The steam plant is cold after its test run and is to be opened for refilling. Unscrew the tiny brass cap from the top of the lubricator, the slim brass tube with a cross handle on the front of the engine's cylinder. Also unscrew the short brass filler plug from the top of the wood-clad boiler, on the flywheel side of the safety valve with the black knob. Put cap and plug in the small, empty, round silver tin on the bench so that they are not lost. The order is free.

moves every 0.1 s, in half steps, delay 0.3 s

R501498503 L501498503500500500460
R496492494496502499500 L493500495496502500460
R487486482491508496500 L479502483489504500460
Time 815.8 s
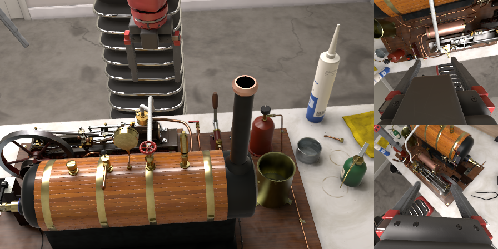C546 R407636429553581475428527436080e364597493 L482652430500600500400500505080e500587476

R475474465485514494500 L460506465480506501460
R462462449479520494500e487504499 L442510450472508500462e460522504
R458460448477520493500e490516498 L439512451470508499500e457536507
R464464454479516494500e497522497 L448512461473506498500e457546511
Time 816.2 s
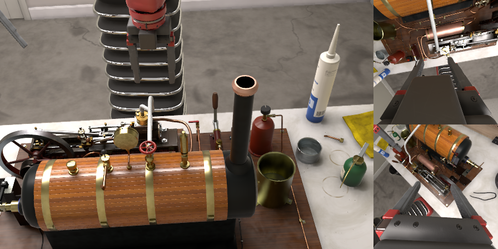C546 R405635427553579471427526437080e363598493 L480652427500600496400500506048e499588476

R470474467482514495500e500526494 L457506467475506497500e453558510
R478476474486512497500e503522493 L467504475479504498500e437578513
R481476478489510496500e504520491 L473506481481500499500e427584513
R480478480489510496500e504518491 L479514488485498499500e425580516
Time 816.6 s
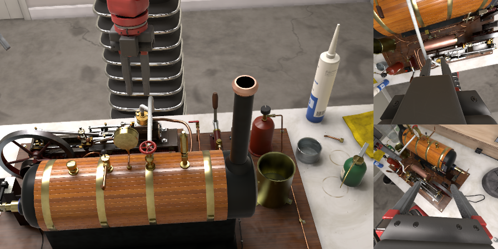C546 R399630419552574458422521441080e362600493 L471654420500598482401502510025e492594477

R478478479489510496500e501516492 L479512492484496496500e410574523
R476478478488510498500 L479514505482494495500e384578539
R476476478488510498500 L480516520481492495500e371576553
R476476480488510498500 L481522533481490493500e371568564
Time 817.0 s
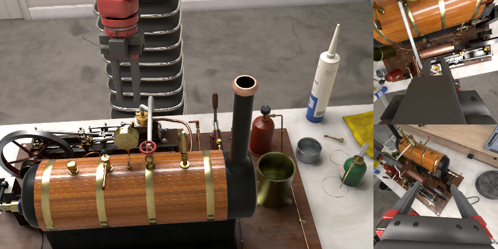C546 R396626415551570450419520444080e362603492 L467655417501596473401504510025e481605480

R476476480488510498500 L488526553486490492500e378558573
R476474480486510497500 L495528580489488494500e376554583
R479478483488510498500e494504500 L506540601494488498500e390558582
R485484490e497506501 L514558608500490504500e418566576
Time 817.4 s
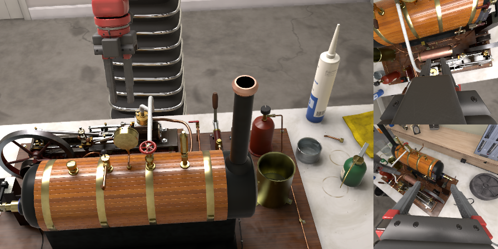C546 R392623412550566444417518448080e362604492 L463658420503593463400506506025e462616489

Re497502497 L523572597503494508500
L526576568503498508500
L523574541502500507500
R504496501 L518564520
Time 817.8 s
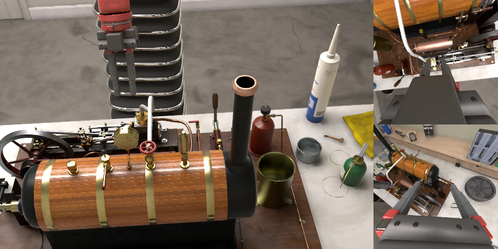C546 R389620409548563439415516450080e361604493 L464666434503592462400504501025e448625502

L511552511500500504500
hold
hold
L501504503500500500500
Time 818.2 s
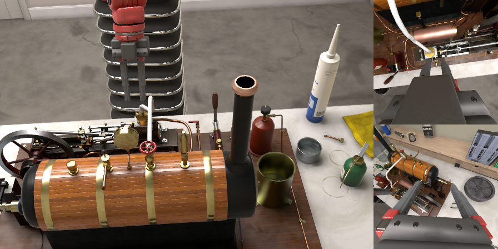C546 R389620409548563438415516450080e361605493 L467677439500593462400501501025e448633506

hold
hold
R501498503
hold
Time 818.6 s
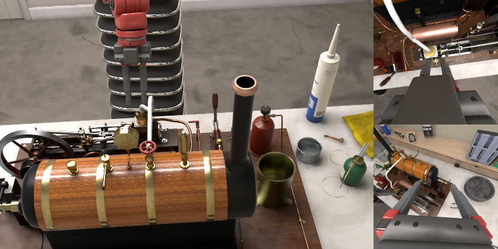C546 R389620409548562438415516450080e361605493 L467679439500593462400500501025e449634507

hold
L505496504
hold
hold
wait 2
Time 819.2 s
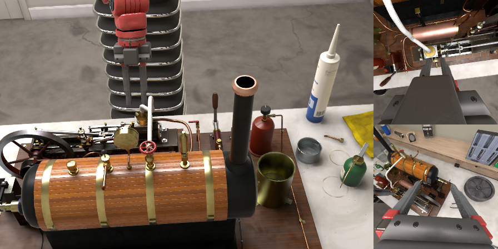C546 R389620409548562438415516450080e361605493 L468679439500593462400500501025e449634507

L501508503500510500500
L501520503500518500500
L501526503500524500500
L501524503500522500500
L502520501500520500500
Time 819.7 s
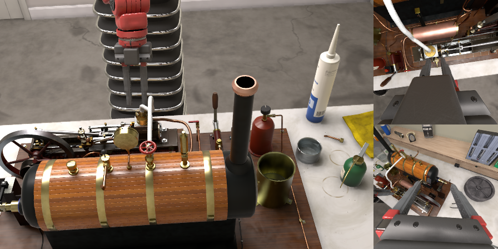C546 R389620409548562438415516450080e361605493 L468680439499593463400500504025e450634507

L502516501499516502497
hold
hold
L501500503500502500497
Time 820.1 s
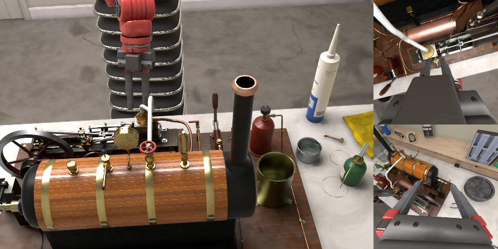C546 R389620409548562438415516450080e361605493 L468684439494593463401500516025e452636507

hold
L501498503500502500497
hold
L503498503500500500497
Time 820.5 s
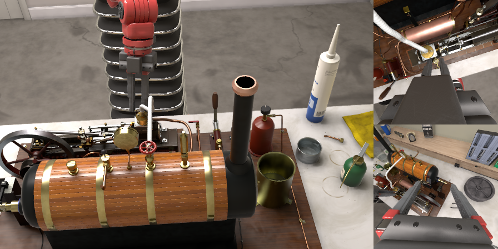C546 R389620409548562438415516450080e361605493 L468685439493593463402500518019e452637507

hold
L501498503500500500497
hold
L501498503500500500497
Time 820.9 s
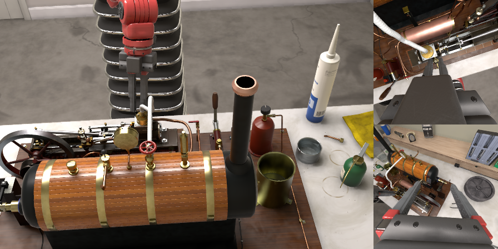C546 R389620409548562438415516450080e361605493 L468685439493593463402500518013e452637507

L501498503500496500500
L501498503500476500500
L503498503500454500500
L504498501500434500500
L504498501498424499497
R504498501 L504498500498420499497
